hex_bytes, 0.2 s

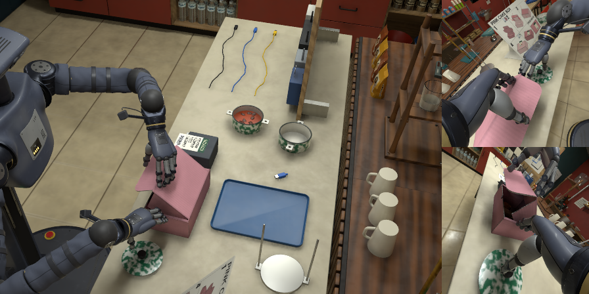R -196 1205 889, 16 96 21, 57 -26 78, 96, tips 15 -12 123, 21 108 124, 4 106 125, -13 107 122, -28 104 102. L -176 1101 1027, -20 96 -19, -54 5 84, 91, tips 15 8 124, 20 -98 126, 4 -99 126, -12 -95 122, -27 -91 108. Base. Camera 1280, 2 69 72, 100 -3 0

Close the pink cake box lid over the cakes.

7FC85377A7ED80082E0008008008008007EA8038008008008008008008008008008008008008008008000DB800800800800800800800800800800800800800800800800800800
